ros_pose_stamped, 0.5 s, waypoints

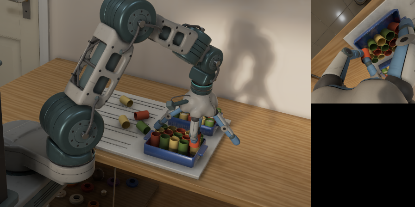R 391 -361 104, 12 1 -99, 99 11 12, 0, tips 0 -10 157, 116 0 145, 0 8 157, -120 0 142. Base. Camera -736 -620 764, 85 29 -44, 37 -93 9
pose: {position: {x: 0.3907, y: -0.3614, z: 0.1044}, orientation: {x: 0.664, y: 0.745, z: 0.046, w: 0.041}}
gripper: {position: 0.0000}
thumb: {thumb_x: 0.0000, thumb_y: -0.0103, thumb_z: 0.1572}
index: {index_x: 0.1155, index_y: 0.0000, index_z: 0.1446}
middle: {middle_x: 0.0000, middle_y: 0.0080, middle_z: 0.1568}
ring: {ring_x: -0.1197, ring_y: 0.0000, ring_z: 0.1421}
base: {forward: 0.0000, left: 0.0000, turn_left: 0.000}

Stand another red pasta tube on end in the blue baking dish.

pose: {position: {x: 0.3909, y: -0.3569, z: 0.0892}, orientation: {x: 0.664, y: 0.745, z: 0.044, w: 0.040}}
gripper: {position: 0.0002}
thumb: {thumb_x: 0.0000, thumb_y: -0.0088, thumb_z: 0.1566}
index: {index_x: 0.1156, index_y: 0.0000, index_z: 0.1445}
middle: {middle_x: 0.0000, middle_y: 0.0055, middle_z: 0.1557}
ring: {ring_x: -0.1202, ring_y: 0.0000, ring_z: 0.1419}
